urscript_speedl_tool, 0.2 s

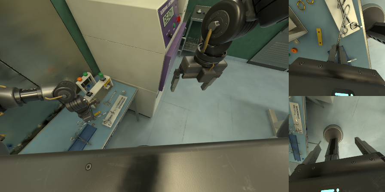R 168 286 229, 0 100 0, 100 0 6, 110. L -350 641 242, 0 100 0, 49 0 -87, 8. Camera 1623, 0 83 55, 100 0 0

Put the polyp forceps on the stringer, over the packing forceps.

speedl(in_tool([0.000, 0.000, 0.000, 0.00, 0.00, 0.00]), a=5) # right
rq_move(0) # right
speedl(in_tool([0.285, -0.042, -0.002, 0.00, -0.02, -1.46]), a=5) # left
rq_move(255) # left
